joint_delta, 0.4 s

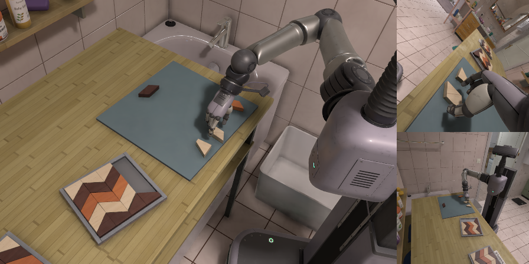R joints 109 88 62 135 -85 -47 -18, 360 -154 843, 0 0 -100, 49 87 0, 33, tips 12 8 104, 12 71 105, 5 36 62, -8 34 55. Torso joints 686. Base. Camera 350 564 1618, 6 -66 -75, -98 -18 8

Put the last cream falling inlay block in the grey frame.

R489490489490489515491492t500506500i500495500m500500500r500500500
